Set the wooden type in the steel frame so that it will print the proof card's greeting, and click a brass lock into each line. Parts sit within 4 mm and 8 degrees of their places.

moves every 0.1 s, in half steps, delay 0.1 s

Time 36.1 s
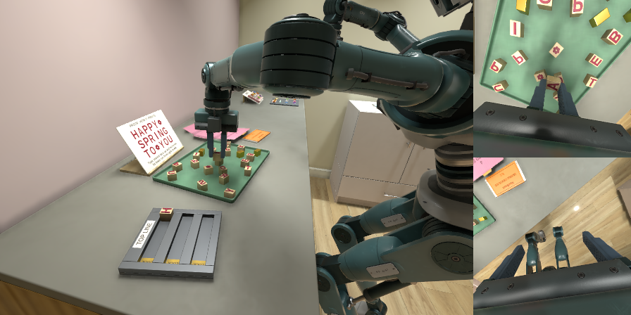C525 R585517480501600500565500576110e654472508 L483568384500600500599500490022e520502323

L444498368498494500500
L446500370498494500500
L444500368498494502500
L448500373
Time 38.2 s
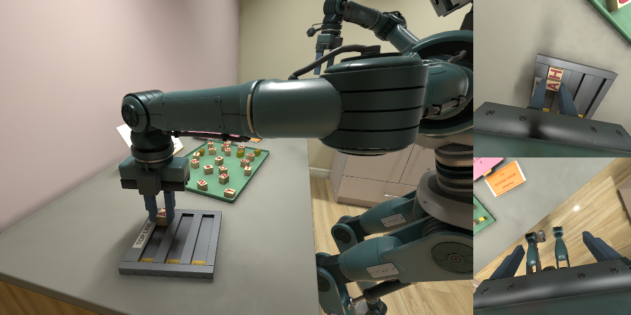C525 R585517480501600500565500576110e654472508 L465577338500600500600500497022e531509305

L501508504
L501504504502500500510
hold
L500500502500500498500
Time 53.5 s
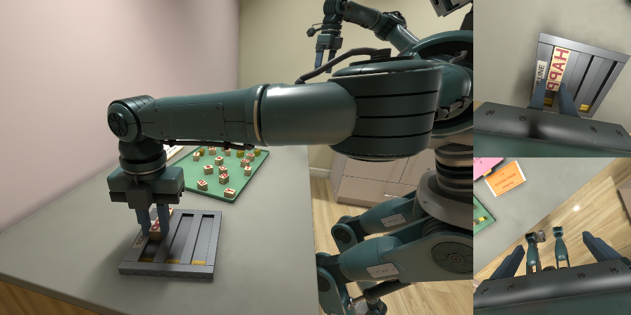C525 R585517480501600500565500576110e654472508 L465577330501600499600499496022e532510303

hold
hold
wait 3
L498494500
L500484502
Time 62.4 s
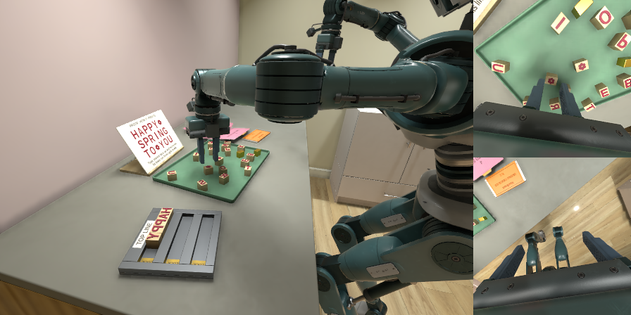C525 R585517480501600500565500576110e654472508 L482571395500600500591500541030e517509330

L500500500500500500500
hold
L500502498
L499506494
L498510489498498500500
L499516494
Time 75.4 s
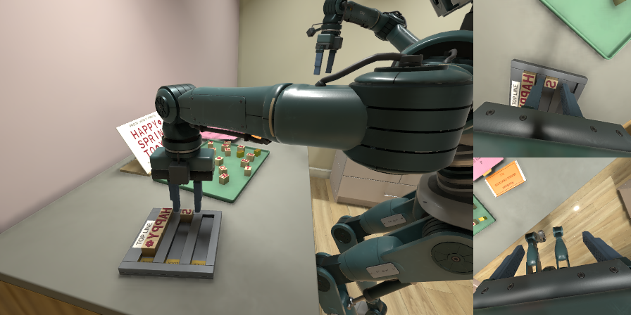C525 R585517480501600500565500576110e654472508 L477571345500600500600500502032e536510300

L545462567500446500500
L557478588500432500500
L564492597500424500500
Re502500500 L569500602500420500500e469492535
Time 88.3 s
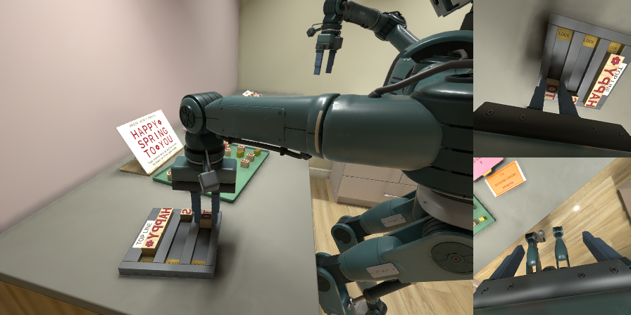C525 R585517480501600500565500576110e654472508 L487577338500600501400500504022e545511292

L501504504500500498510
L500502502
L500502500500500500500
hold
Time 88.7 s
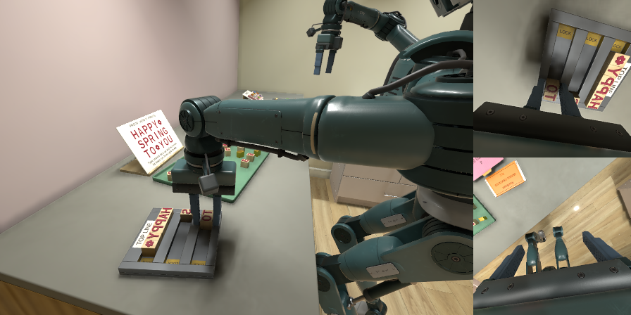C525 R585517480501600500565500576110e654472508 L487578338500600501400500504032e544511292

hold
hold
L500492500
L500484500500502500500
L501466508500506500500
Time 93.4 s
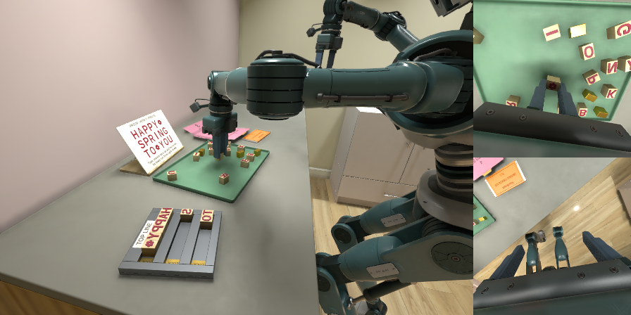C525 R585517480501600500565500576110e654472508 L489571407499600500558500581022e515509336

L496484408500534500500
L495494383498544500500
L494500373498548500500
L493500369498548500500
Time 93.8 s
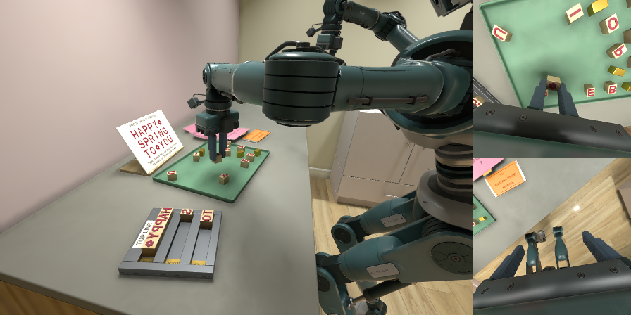C525 R585517480501600500565500576110e654472508 L488567385500600500579500561022e523509316

L493500371498548500500
L493500371498550500500
L495500369498550500500
L495500371500550500500
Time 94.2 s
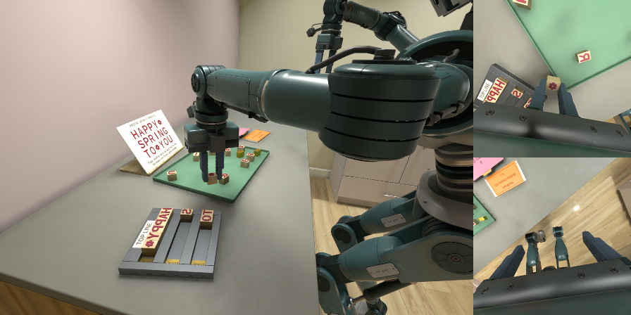C525 R585517480501600500565500576110e654472508 L487568353500600500597500524022e537510298

L493504389500544500500
L494508408498536500500
L498520441498524500500e525506484
L499528469498512500500e511506494
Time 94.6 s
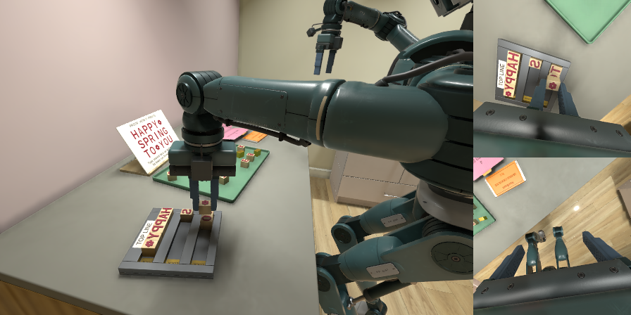C525 R585517480501600500565500576110e654472508 L486569334500600501600500499022e547511290

L498524489e504506501
L498514498
L500508502
hold
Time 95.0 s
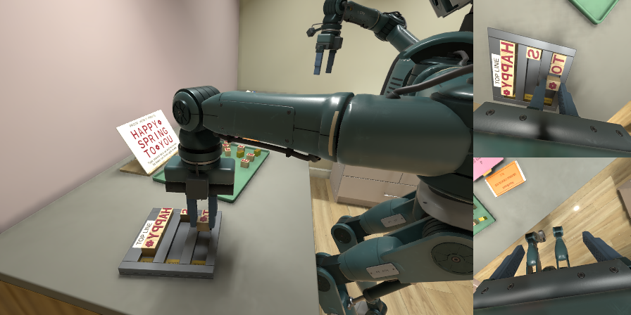C525 R585517480501600500565500576110e654472508 L486574331500600500600500496022e548512290

hold
hold
L502502502
L503506505502500500500
L503508505
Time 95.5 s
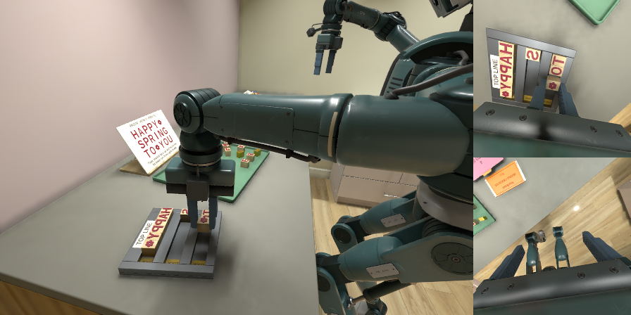C525 R585517480501600500565500576110e654472508 L487574332500600500600500496022e548512290

L502510502
L500512502
L500512502
L500510502
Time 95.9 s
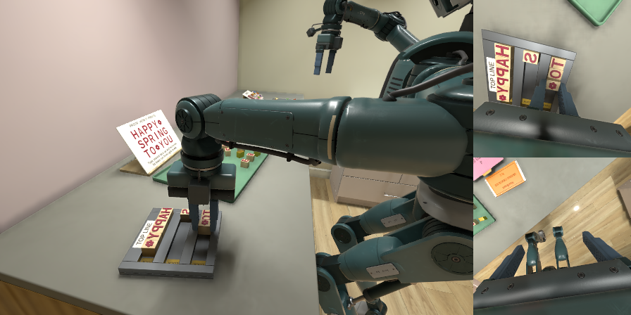C525 R585517480501600500565500576110e654472508 L487577333500600501600500496022e547512290

L499508504
L499504504500500500510
hold
hold
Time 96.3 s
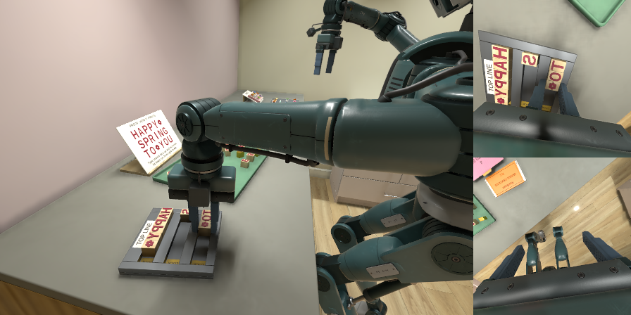C525 R585517480501600500565500576110e654472508 L487578333500600501600500496033e547512291

hold
hold
L500500500
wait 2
L500494500
L500484502
L502466511
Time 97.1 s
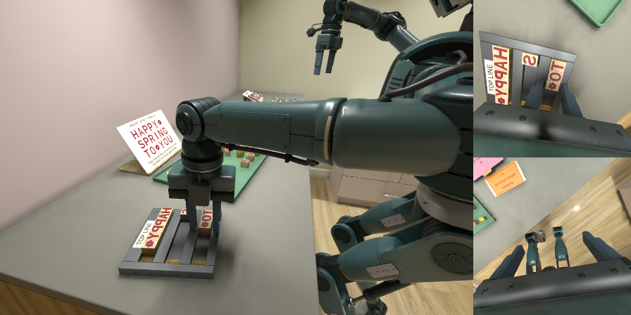C525 R585517480501600500565500576110e654472508 L487576333500600501600500496032e547512290

L504452523
L505452554
L505460586500502500500
L508476613
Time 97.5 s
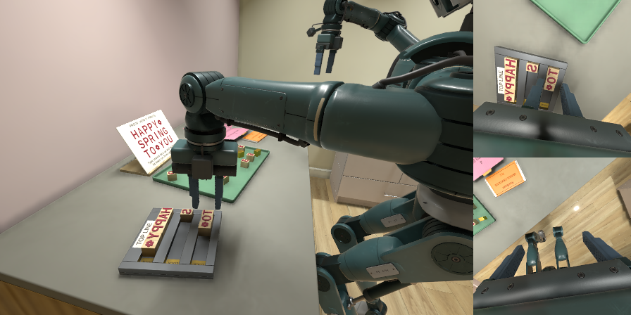C525 R585517480501600500565500576110e654472508 L488566345500600501600500496032e542511294

L510492628500502500500
L511500632e432490573
Re500496500 L511502632500502500500e435486582
L510502634
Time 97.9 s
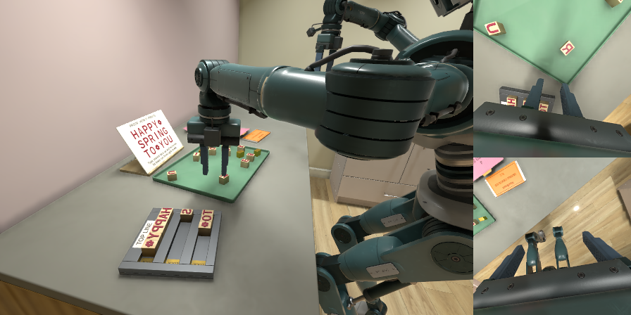C525 R585517480501600500565500576110e654472508 L489565373500600500600500494032e527509310

L511500632502502500500
L511500632502502498500
L511500630
L511502630500502500500e469490614
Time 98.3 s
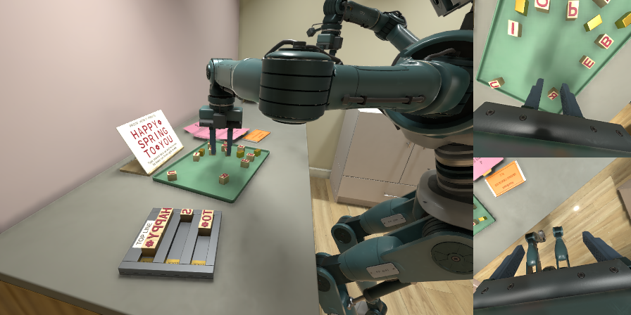C525 R585517480501600500565500576110e654472508 L491565402500600500600500493032e516508333

L510502634e478490620
L511502632502502500500
L512508628
L508522611500502500500
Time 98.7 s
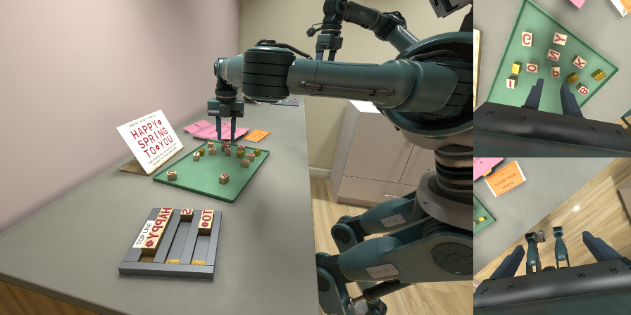C525 R585517480501600500565500576110e654472508 L493566431500600500600500492032e513507360

L508532591
L504526556502502500500
L501516527
L499508508
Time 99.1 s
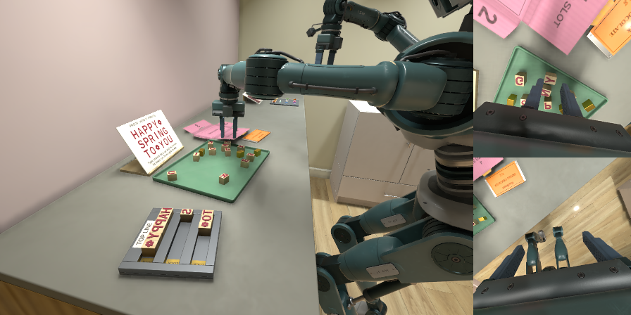C525 R585517480501600500565500576110e654472508 L494571445500600500600500491032e516510374

hold
L500500500
L500500500
L498500498
L496504491500504500500
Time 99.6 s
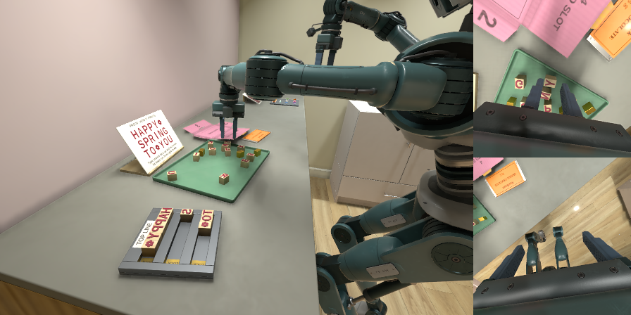C525 R585517480501600500565500576110e654472508 L494572445500600501600500490032e516510374

L492510486498510500500
L494516491
L498518498
L500520500
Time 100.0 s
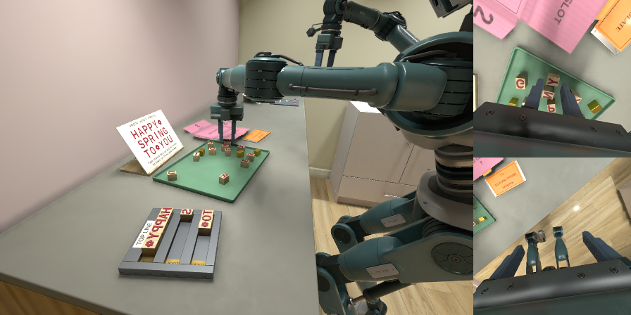C525 R585517480501600500565500576110e654472508 L493575444500600500599500486032e515512373

L500518500
L500514500
L500508500
L500504500
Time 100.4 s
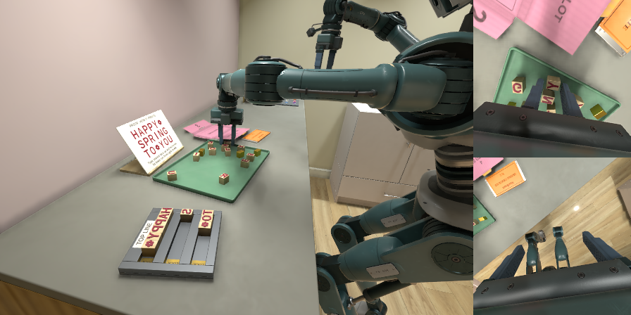C525 R585517480501600500565500576110e654472508 L493578444500600500599500486032e515513374

hold
L500500500500500500479
hold
hold
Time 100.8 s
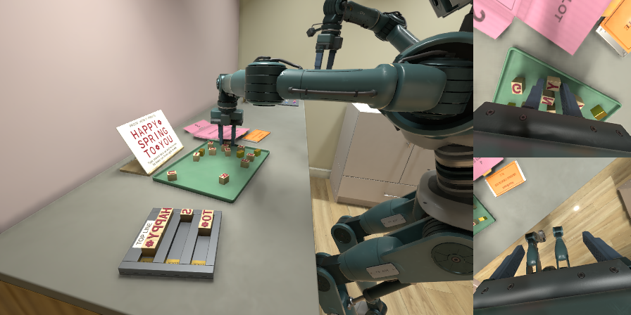C525 R585517480501600500565500576110e654472508 L493578444500600500599500486024e516513374

hold
hold
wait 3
L500494500
L500484498
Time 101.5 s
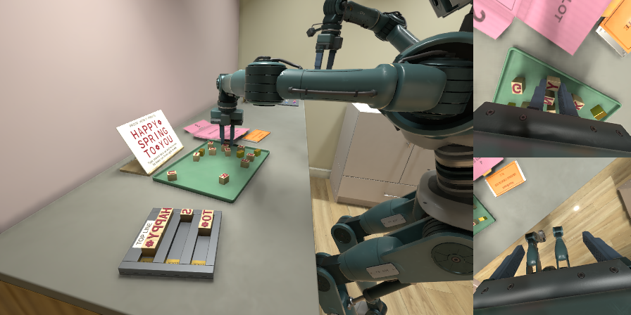C525 R585517480501600500565500576110e654472508 L493577444500600500599500486022e515513374

L501468496
L500456488
L497458463
L494470432500498502500
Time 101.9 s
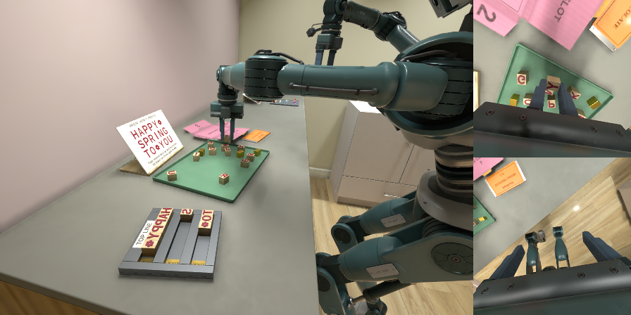C525 R585517480501600500565500576110e654472508 L493570440500600500599500486022e514509369

L492482399
L490494372500496500500
L490500362
L489500358498496498500
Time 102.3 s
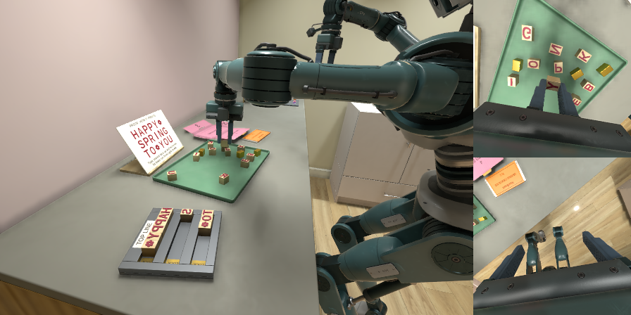C525 R585517480501600500565500576110e654472508 L491567414499600501599501489022e514508343

L489500356e532496376
L490500354498496500500
L489500356
L489500358498496500500
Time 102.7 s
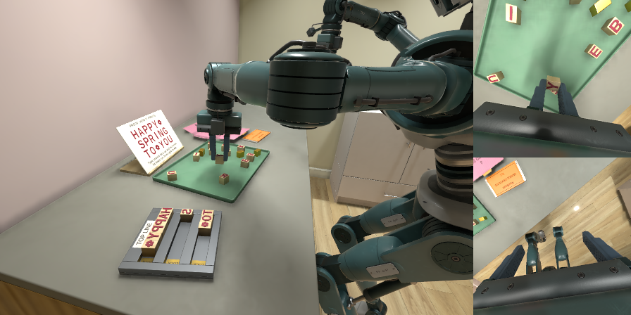C525 R585517480501600500565500576110e654472508 L489567378500600500600500491022e523509316

L489500356
L489500356498496500500
L491500358498496500500
L490500362498496500500
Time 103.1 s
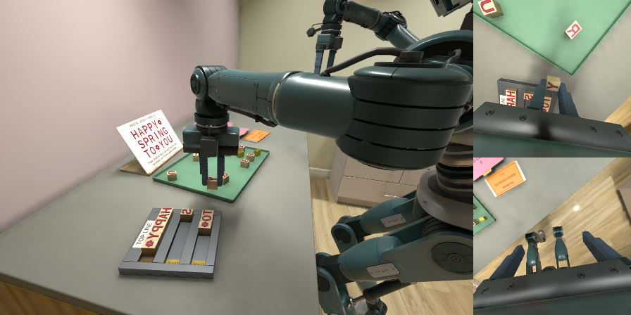C525 R585517480501600500565500576110e654472508 L488567346500600500600500494022e539510297

L491502379
L493508401500498500500e544508469
L495520438e529510483
L497530469
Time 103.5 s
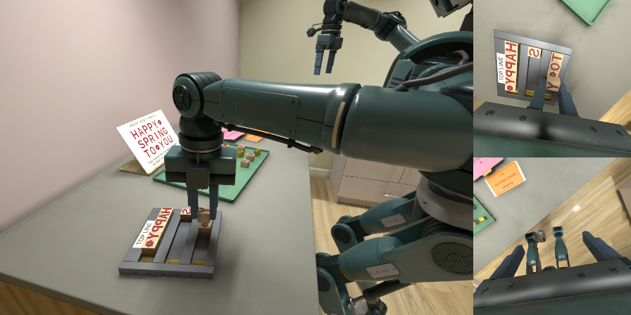C525 R585517480501600500565500576110e654472508 L487570329500600500600500496022e549512289

L498526487
L499516496
L500506502
L500502502
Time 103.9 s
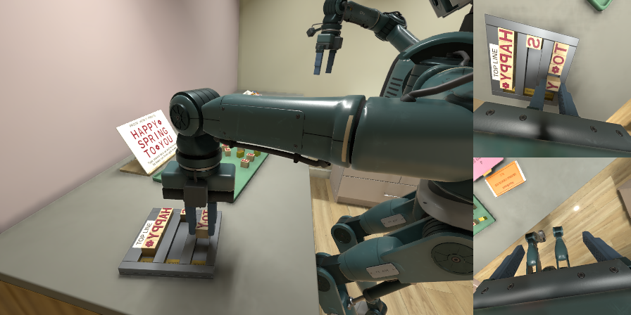C525 R585517480501600500565500576110e654472508 L487574327500600500600500496022e550512289

hold
hold
L502502502500498500500
L501506504
L501510506
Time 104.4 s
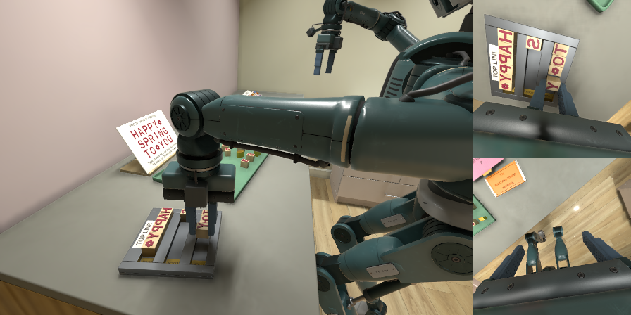C525 R585517480501600500565500576110e654472508 L487574328500600500600500497022e549512289

L499512504
L500512502
L500510502
L500508502
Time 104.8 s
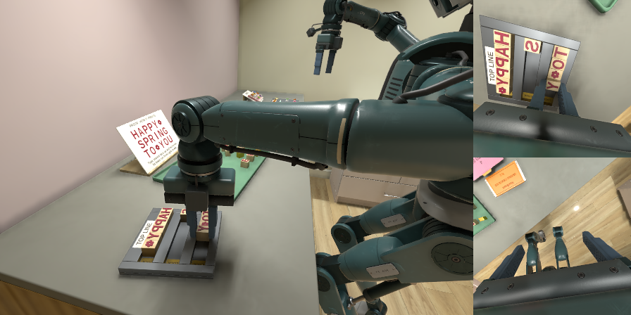C525 R585517480501600500565500576110e654472508 L487577328500600500600500497022e549512289

L500508502
L499506504500500500510
hold
hold
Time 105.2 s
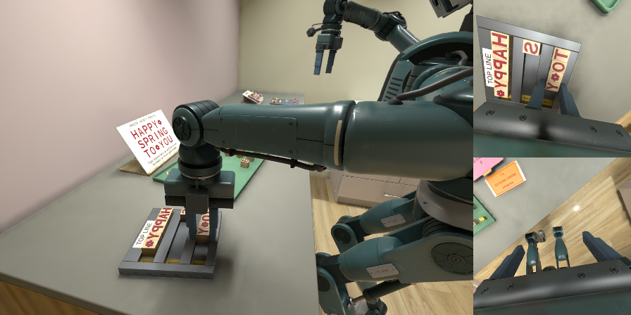C525 R585517480501600500565500576110e654472508 L486578329500600500600500497033e548512289

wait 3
L500494500
L500486500
L501468508
L500450522
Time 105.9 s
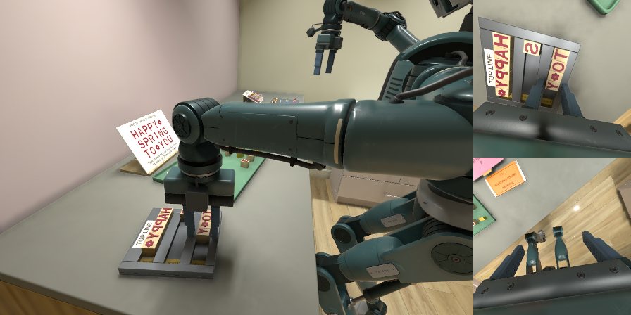C525 R585517480501600500565500576110e654472508 L487574330500600500600500497032e548512289

L498450555
L497462585500500500497
L496478613
L495492631
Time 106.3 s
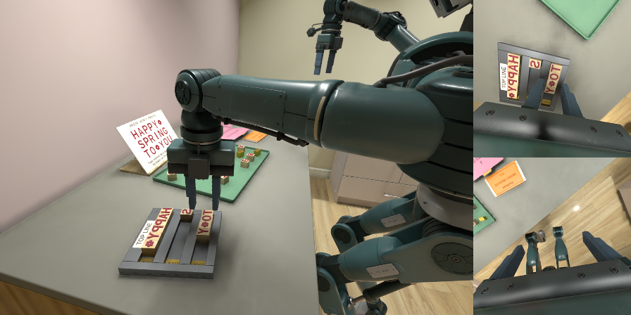C525 R585517480501600500565500576110e654472508 L486566343500600500600500497029e540511296

L494500635e427490576
Re500496500 L494500637e430486587
L496500637e434486596
L496500637502498500500
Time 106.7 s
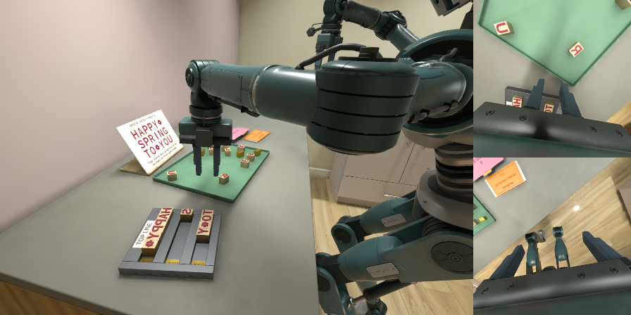C525 R585517480501600500565500576110e654472508 L484566373500600499600500497029e524508315

L495502639
L496502637
L496504637
L497510631
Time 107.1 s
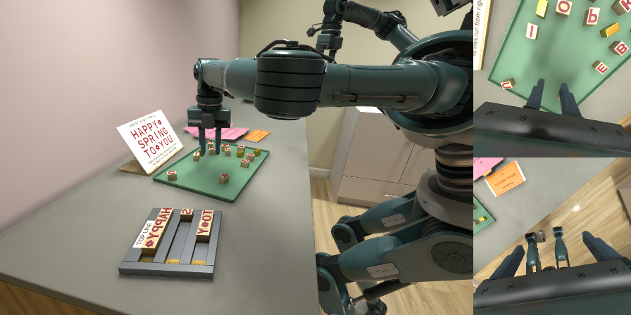C525 R585517480501600500565500576110e654472508 L483566404500600500600500498029e514508341

L498522613
L498530593
L496526556
L497516528
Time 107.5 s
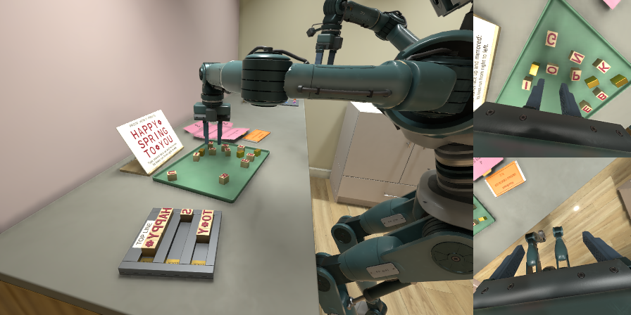C525 R585517480501600500565500576110e654472508 L482571428500600499600500498029e513510361

L498508510
L500502502500500500500
hold
hold
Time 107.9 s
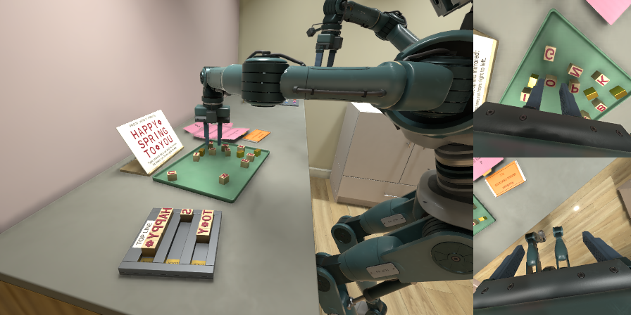C525 R585517480501600500565500576110e654472508 L482572429500600499600500498029e513511362

L497504491502502500500
L494510487
L494516489500502498500
L499518496
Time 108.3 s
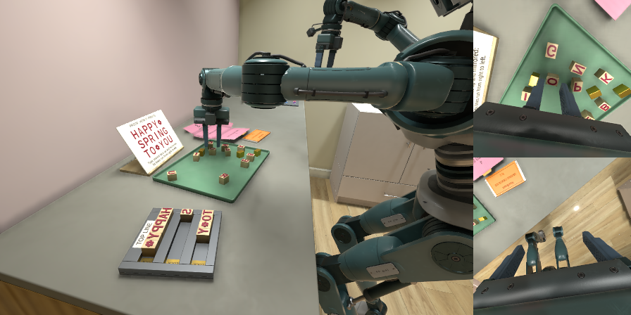C525 R585517480501600500565500576110e654472508 L481574427501600500600499496029e513512360

L502518500
L500518500
L500514500
L500508500
